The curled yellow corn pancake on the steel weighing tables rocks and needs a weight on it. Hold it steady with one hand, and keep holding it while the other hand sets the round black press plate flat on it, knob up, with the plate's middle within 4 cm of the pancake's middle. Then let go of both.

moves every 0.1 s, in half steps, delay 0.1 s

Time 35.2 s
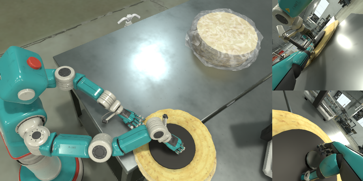C557 R555718325510598515591497458062t510494582i514567583m502566583r491563580l481563570e485700314 L515728346533591475417541538008t537432549i514418576m503410578r491415575l474419556e442704389

R491480496t500502500 L493498500
R488462491 L493490500
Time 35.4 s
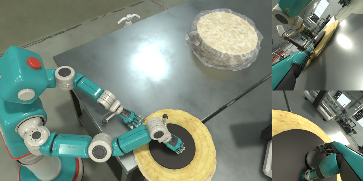C557 R555717325510598515591497458057t510497582i514564583m502565582r491565580l481564570e485699314 L515728346533591475417541538008t537432549i514418576m503410578r491415575l474419556e442704389

R485446483e498464497 L491480501r501502501
R478436472 L486464504m500502501
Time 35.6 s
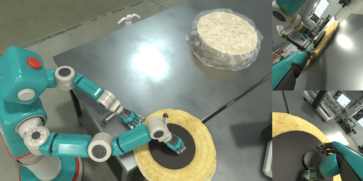C557 R554712324510598515591497458057t510498582i514564583m502564582r491565580l481564570e485695313 L515727346533591475417541538008t537432549i514418576m503410579r491416575l474419556e442703389

R473432460 L479450508i499500500m500501501e497470518
R468436452 L468442513e489460535
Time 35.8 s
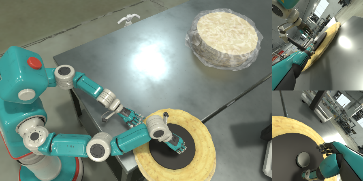C557 R553707322510598515591497458057t510498582i514564583m502564582r491565580l481564570e484693312 L514724346533591475417541538007t537432549i514419576m503411579r492417576l474419556e442702390

R466444446 L459440518e488456541
R465458444 L455444519
